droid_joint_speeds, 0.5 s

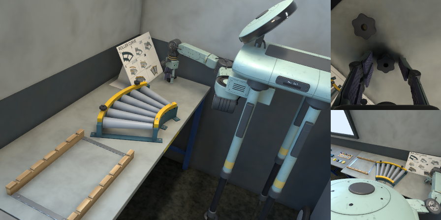R joints 79 93 -86 73 -88 95 -62, 680 -419 803, 0 0 -100, -83 55 0, 52. Torso joints 578. Base. Camera 73 1287 1668, 28 -80 -53, -90 -41 14

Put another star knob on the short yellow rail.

[0.00, 0.00, 0.00, 0.00, 0.00, 0.00, 0.00, 0.80, 0.000, 0.000, 0.000, 0.000]
